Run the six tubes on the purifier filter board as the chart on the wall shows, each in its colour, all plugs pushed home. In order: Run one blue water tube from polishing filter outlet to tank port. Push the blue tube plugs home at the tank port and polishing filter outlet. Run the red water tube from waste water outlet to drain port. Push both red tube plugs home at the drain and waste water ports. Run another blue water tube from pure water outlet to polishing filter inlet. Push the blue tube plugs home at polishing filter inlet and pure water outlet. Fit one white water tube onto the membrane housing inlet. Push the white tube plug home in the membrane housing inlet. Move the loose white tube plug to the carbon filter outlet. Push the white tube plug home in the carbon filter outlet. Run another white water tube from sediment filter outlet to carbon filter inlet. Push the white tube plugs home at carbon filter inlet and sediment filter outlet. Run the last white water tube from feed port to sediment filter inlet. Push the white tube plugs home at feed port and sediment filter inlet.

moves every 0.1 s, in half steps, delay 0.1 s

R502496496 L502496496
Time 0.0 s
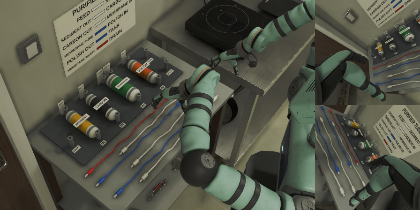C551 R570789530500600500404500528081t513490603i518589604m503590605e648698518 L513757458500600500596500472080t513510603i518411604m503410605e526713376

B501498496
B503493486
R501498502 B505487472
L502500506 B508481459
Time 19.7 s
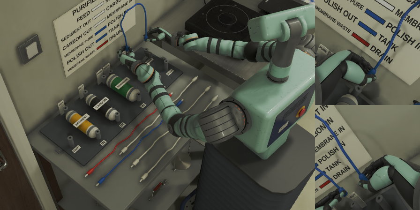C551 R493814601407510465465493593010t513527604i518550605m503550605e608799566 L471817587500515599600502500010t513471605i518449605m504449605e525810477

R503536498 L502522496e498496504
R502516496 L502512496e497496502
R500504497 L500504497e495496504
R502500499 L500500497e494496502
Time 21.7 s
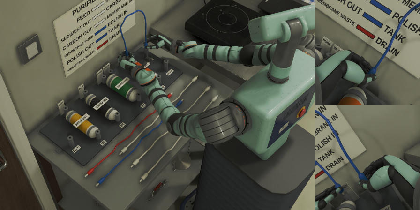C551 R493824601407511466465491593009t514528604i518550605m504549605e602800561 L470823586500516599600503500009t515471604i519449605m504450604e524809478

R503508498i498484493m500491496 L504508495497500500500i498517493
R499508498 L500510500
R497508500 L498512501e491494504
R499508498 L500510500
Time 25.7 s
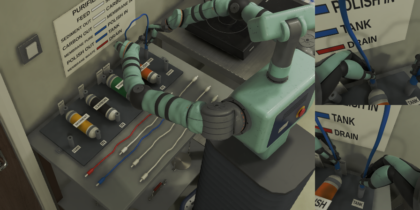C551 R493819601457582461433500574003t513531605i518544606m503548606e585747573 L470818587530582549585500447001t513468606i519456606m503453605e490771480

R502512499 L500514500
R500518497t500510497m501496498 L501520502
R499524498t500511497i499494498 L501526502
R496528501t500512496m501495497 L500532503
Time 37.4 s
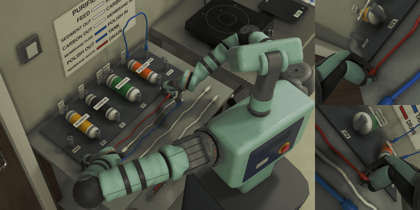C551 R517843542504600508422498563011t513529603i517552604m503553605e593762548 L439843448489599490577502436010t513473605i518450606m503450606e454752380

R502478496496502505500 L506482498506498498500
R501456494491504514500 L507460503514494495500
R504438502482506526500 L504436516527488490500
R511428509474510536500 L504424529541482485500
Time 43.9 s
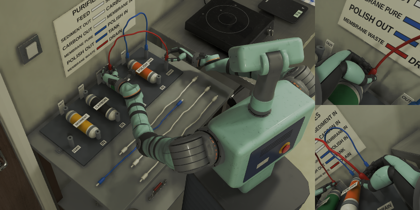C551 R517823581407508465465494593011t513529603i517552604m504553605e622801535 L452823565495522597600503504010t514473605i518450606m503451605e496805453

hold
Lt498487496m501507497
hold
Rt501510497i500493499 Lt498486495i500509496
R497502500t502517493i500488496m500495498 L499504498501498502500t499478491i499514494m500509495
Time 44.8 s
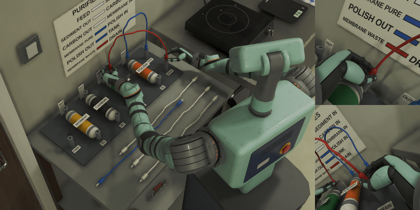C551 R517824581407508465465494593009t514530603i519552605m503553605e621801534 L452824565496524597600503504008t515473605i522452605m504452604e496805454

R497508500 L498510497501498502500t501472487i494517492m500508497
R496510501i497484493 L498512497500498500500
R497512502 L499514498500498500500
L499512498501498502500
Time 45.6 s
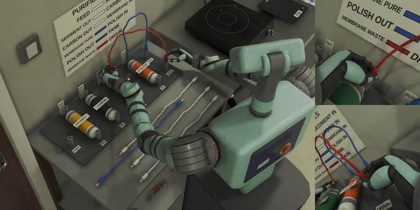C551 R517825581407508465465494593009t516531603i520552605m503553605e620801534 L452825565496528596600502504008t518473604i523451606m504452605e496804455

L499510496
R497508500 L503510493
L500512493
L495512494
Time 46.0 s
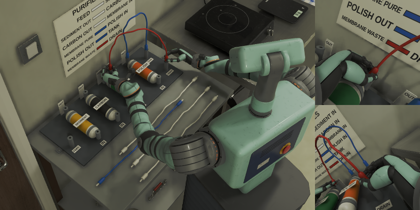C551 R516825581407508465465494593009t515531603i518552605m503553605e620801534 L452825565496528596600502504008t518472604i523451606m504451605e496805455

L493512497
Rt498520491m501492497 L493512500
L496512501
L500512500
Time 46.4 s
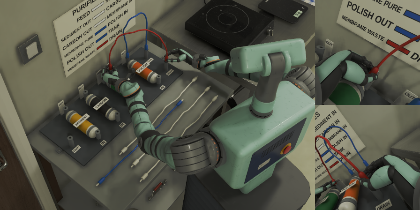C551 R517825581406508466465494593009t514532603i518553605m503554605e620802534 L452825565495528596600502504008t518472604i523451606m504452605e496804455

hold
L498512497
hold
hold
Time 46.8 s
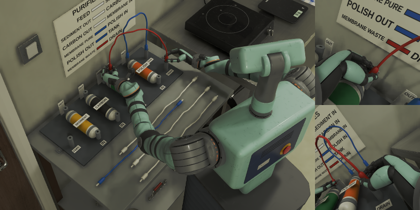C551 R517825581406508466465494593009t514531603i518553605m504553605e620802534 L452825565496528596600501504008t519472604i523451606m504452605e496804455

L498508494501498504500
L497506492496498505500
R498506501 L497502492498498504500
Rt497520491i499482492 L500502490497498502500
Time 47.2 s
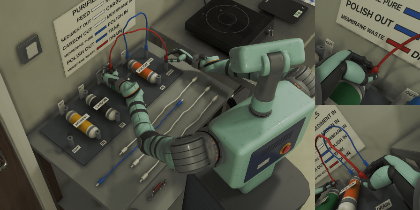C551 R516825581407508465465494593009t515531603i518553605m504553605e620802534 L452826565496531595600503504008t519472604i523451606m504452605e496805454

L500504490
L499504491
hold
L495504496
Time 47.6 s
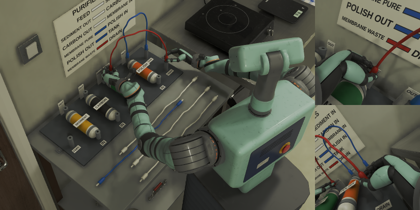C551 R516825582407508465465494593009t515531603i516552605m504552605e620801534 L453826564495532595600504504008t518472604i523451606m504452605e497806453

Rt495520490
hold
L496504495
hold
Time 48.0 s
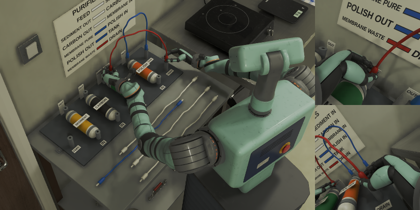C551 R516825582407508465465494593009t515531603i516552605m504552605e620801534 L453826564495532595600504504008t518472604i523451606m504452605e497806453

hold
hold
R499502498t496515494i501486495m500495498 L498500497t498479492i494514494m500506497
R499498498502500496500t498505498i500495498m500498499 L496498498497502500500t499493498i497504499m500502499
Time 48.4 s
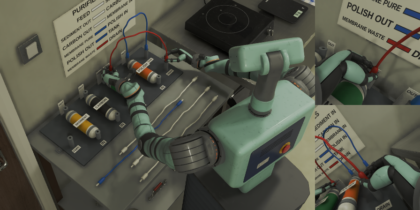C551 R516825582407508465465494593009t514531603i516552605m504552605e621801534 L453826564495532595600504504008t518472604i523451606m504452605e497806453

R498492497506498484500t500499500i500501500m500501500 L494492499488508501500t500501500i501500500m500499500
R496486498509498471500t500499500i499502500m500502500 L496486501478516504500t500501500i502499500
R496480498514498461500t500499500i499502500m500502500 L497480500469524505500t500501500i502498500m500498500
R496476495518496453500t500499500i499502500m500503500 L497476500465530506500t500501500i501498500m500497500
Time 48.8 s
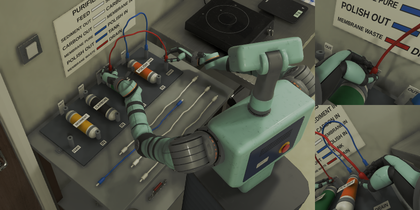C551 R516824582409524465463495593013t514528604i517554605m504554605e625792541 L452825564502543590600505495012t518475605i523449606m504451605e490804451

R498476494519496452500t500495500i500504500m500504500 L498478501463530507500t499505500i500493500m500493500
R498478497518496450500t499493500m500504500 L498478501462530505500t497507499i498492499m500491500
R499480498517496451500i501503500 L497478502462530505500t496505500i497494499m500493500
R500482500517496451500t499500501i501498501m500498501 L497480502464530504500t496498500i496502500m500501500
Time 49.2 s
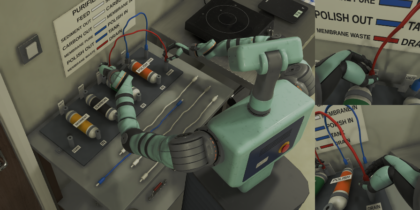C551 R515821581425559469459497591022t514523604i516557605m504558605e620763553 L452821565518567573596506472024t517479604i523443606m504443605e479793453

R499484498516496454500t499503500i501499500m500499500 L500480503468528503500t497496500i496504500
R500484500515498462500t500512498i500493499m500496499 L500482500474522504500i497502500m500502500
R502488499508498477500t500503500i501496500m500496500 L502488499484512502500t499495500i498506500m500505500
Rt500502501i500496500m500496500 Lm500505500
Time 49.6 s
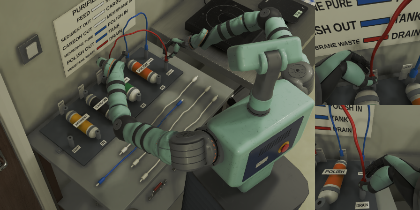C551 R516819582446581476458499591014t513528603i517554605m504556605e606740553 L452818565526581552589501454019t513477604i518445605m504445605e476784458

Ri500497501m500496501 Lt499496500i500506500
Rt500502501i500496500m500495500 Lt500496500i500507500m500505500
Rt500504500i500495500m500495500 Lt500496500i500506500m500505500
Rt500505500i500494500m500495500 Lt500496500i500507500m500505500
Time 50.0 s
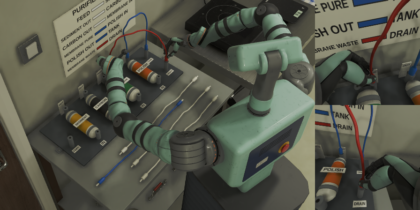C551 R516819582448582475457500590009t513528605i518550605m504550605e605740553 L452818565527582551589500454008t513472605i518452606m504451605e476784458

Rt500505500i500495500m500495500 Lt500495500i500507499m500505500
Rt500505500i500494500m500495500 Lt500495500i500507498m500500499
Rt500500499i500493499m500500499 Lt500493499
Ri500492498 Lt500490497i499507497m500504498
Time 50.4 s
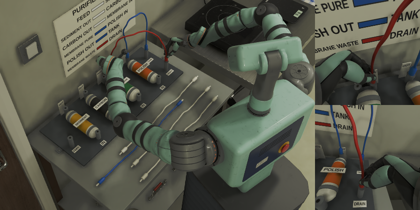C551 R516818582448582475457500590004t513530606i518546606m504547606e605739553 L452818565527582551589500454003t514471606i518457606m504454605e476784458

Rt500512496i499492497m500495498 Lt500489496m500505499
hold
R499506496 L499506498
R498514497t500512497 L499514498t500489497i499506498
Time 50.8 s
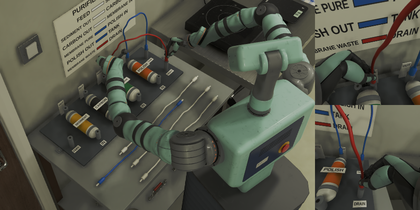C551 R516819582448582475457500590002t513530605i518544606m503546605e605740553 L452818565527582551589500454002t513471605i518458605m504456605e476783458

R497520500 L500520500
R497526500 L498526501
R496530501 L496530505
R494532502 L495534506
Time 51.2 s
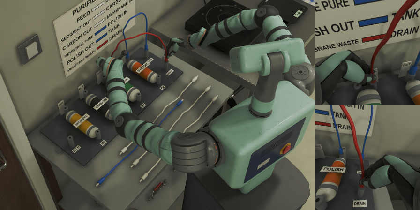C551 R516820582447582476457499590003t513531605i518545606m503547607e604743553 L452819565527581552589500454002t514471605i518458606m503454606e477783460

R491528501 L495532504
R493526500
Lt500487496i499507497m500505498
hold
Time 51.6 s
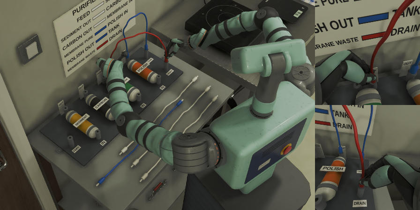C551 R516821582447581476457499590002t514531605i518545606m503547606e604743553 L452821565527581552589500453003t514471605i518458606m503454606e478783460

Lt500485495i499509496m500506497
hold
Lt500484495i499511496m501507497
Lt500483494
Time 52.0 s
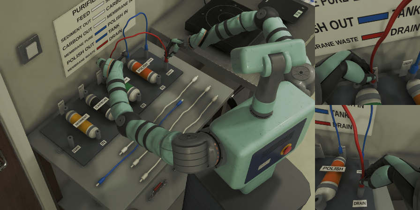C551 R516821582447581476457499590002t514531605i518545606m503547606e604743553 L452821565527581552589500453002t514470605i519457606m503454606e478783460

R494522499t500508497i500495498m500497498 L498518504t500486495i498508496m501505497
R496514498t499500499i500503500m500503499 L500510503t498496498i498499499m500498498
R496508498t499492500i500511500m500509499 L500504503t497506499i498488500m500491499
R498500497t499490500i500512499m500510499 L503498500t498509500i500484501m500488500
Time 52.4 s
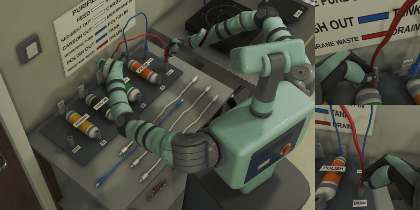C551 R516821582448582475457500590005t514530605i518547606m503548606e605743553 L452821565527581552589500454003t514471605i519458606m503453605e477784459

R510484500t499490500i499511499m500509500 L499486488t498509500i499482499e485498486
R528472505t499493499i500505499m500504500 L492472469t499507500i499490499m500495500
R540468504503498498500t500498500 L491468440498502504500t500502500i499497499
R549470499505496494500 L493468409494504505500i500501500
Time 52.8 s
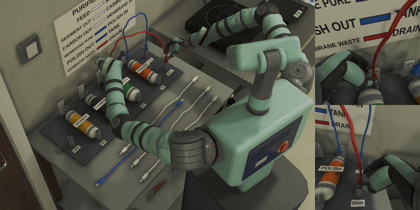C551 R519818584449582475457500590026t513519604i518558605m503558605e610738553 L450818562527582551589500454026t512480605i518441605m503442605e471786452

R545476494507494490500 L498476391490504507500
R535486487511490487500t500501500 L507486387487506509500t500499500
R529492482511490487500 L511492386484506509500
R525496480511490485500 L514496386484506509500e470500411
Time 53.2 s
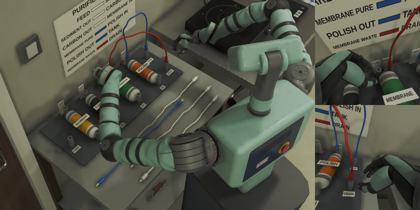C551 R528814582456587479452497587025t513520605i518558605m503558605e614730552 L450814538522587543587502451025t513480605i518442605m503442605e463790431

R525496477511488485500 L515496388484506509500e474492410
R524496475511488485500 L517498387484506509500e478488412
R523496474511490485500 L517498387484506509500
R522500472512490486500 L517500387483506510500
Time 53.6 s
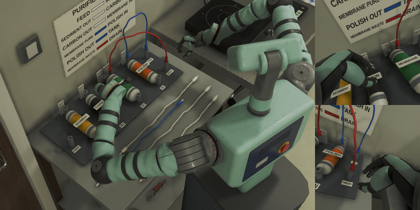C551 R534814577468593483444496583025t513520605i518558605m503558605e613724551 L453814513517593533585503447025t513479605i518442605m503442605e458788410

R519500472512488486500 L514500386483504510500
R518502470511488485500e498490497 L513502387483504510500
R515504467511490485500e499494498 L510504387481506508500
R514508461511490485500e497498500 L507508387481506508500
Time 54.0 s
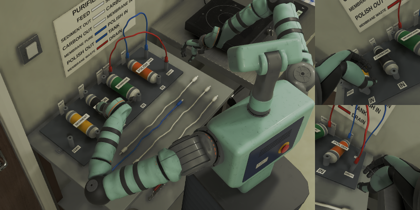C551 R538815571480597490437495578025t513520605i518558605m503558605e614721550 L456815488510597521583504444025t513479605i518442605m503442605e457779389

R507514451511488485500e492512503 L503514387483506510500
R501520443512488486500e484520504 L496520389484506509500
R492526434511490487500 L486526392484504509500
R483532426511490487500 L478534395485504511500
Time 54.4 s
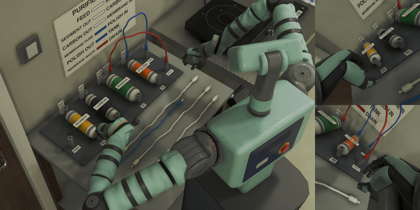C551 R539819560491600498430495571025t513520605i518558605m503558605e610724550 L456819463503600509580503440025t513479605i518442605m503442605e461764369

R478540418509490486500 L474540398485504511500
R473542411509490486500 L470542401484504509500
R475538422509492489500e417528481 L472538414486504508500
R481528440507494493500e433522479 L480528435490504507500
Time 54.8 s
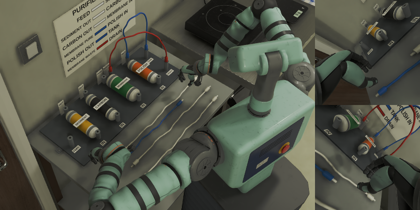C551 R534828542502600505425498566025t513520605i518558605m503558605e593730548 L449828441496600499577502437025t513479605i518442605m503442605e467749360

R491516464505496496500 L489516461494502505500
R499504486 L498502484
hold
L503496500
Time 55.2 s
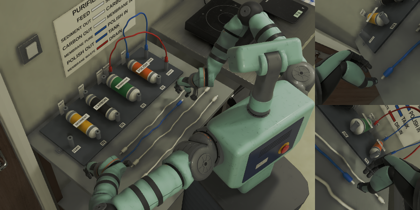C551 R532831536504600509423498564025t513520605i518558605m503558605e588732546 L446831434494600495576502436025t513479605i518442605m503442605e468748358

R501498502 L502498499
hold
hold
L504496499
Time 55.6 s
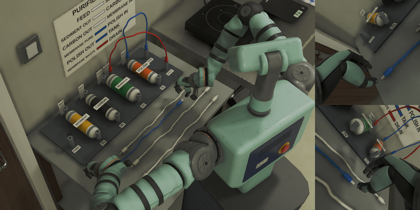C551 R532831536504600508423498564025t513520605i518558605m503558605e588732546 L446831434494600495577502436025t513479605i518442605m503442605e468748358

hold
L504498499
hold
hold
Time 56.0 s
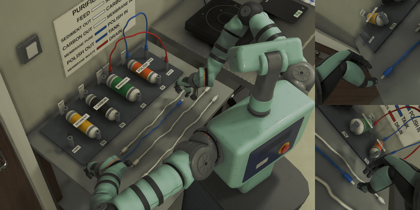C551 R532831536504600508423498564025t513520605i518558605m503558605e588732546 L447831434494600495577501436025t513479605i518442605m503442605e468748358

hold
Le512528486
Le525552470
Le532566469
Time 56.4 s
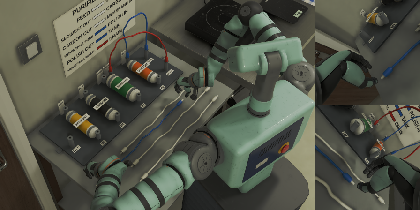C551 R532832536504600508423498564025t513520605i518558605m503558605e588732546 L447832434494600495577501436025t513479605i518442605m503442605e471754355

Le538574470
Le533566481
Le520540490
hold
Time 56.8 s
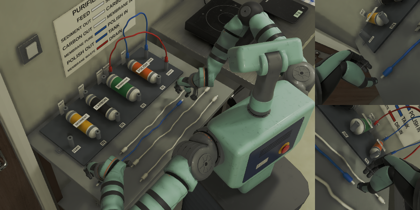C551 R532831536504600508423498564025t513520605i518558605m503558605e588732546 L447831434494600495577501436025t513479605i518442605m503442605e477766350

L503496500
hold
hold
R497518490t500504500i500497500m500497500 L511518509t500499500i500501500
R489540481t500504499i500499500m500499499 L521540519500498503500t500494499i500504499m500502500
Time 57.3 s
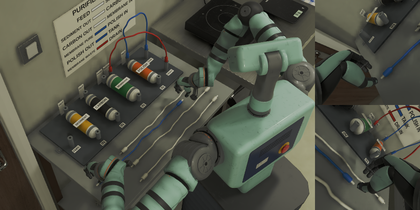C551 R531832536504600508423498564025t513521605i518558605m503558605e587734546 L447832434494600495577502436025t513479605i518442605m503442605e478769351

R489544481t500508498i499497499m500497499 L520544520t500497500i500503500
R492538486t500501500i500498500m500498500 L513538515t500497500i500502500m500501500
R497530492498500501500t500502500i500499500m500499500e486528495 L510528507t501494498i500504499m500502499
R500520497t500505499i500497500m500498500 L506518501t500501500i499500500m500501500
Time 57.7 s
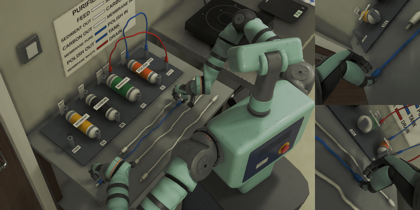C551 R529842532504600508423498564017t513526604i518555605m503555605e583743545 L450842438493600494577502436019t513476604i518445605m503443605e480780353

R503510498t500498500i500502500m501500500 L504508499i500499500
Rt500502500i500499500m500499500
Rt501506498i500496499m500497499 Lt500504501
R503500500t501509498i500494499m500496499 Lt500501501i500501500m500502500
